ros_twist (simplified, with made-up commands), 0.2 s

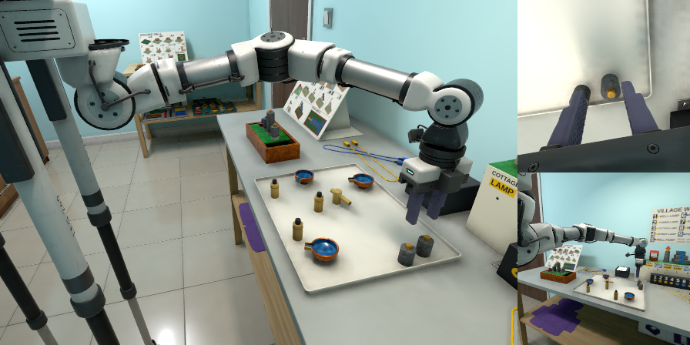R 775 -345 889, 0 1 -100, 100 -8 -1, 39. Base. Camera 315 -689 1262, 29 83 -48, 93 -35 -4

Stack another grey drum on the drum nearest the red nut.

twist: {linear: {x: 0.009, y: -0.078, z: -0.045}, angular: {x: 0.00, y: 0.00, z: 0.00}}
gripper: {position: 0.039}
cmd_vel: {linear: {x: 0.000, y: 0.000}, angular: {z: 0.00}}
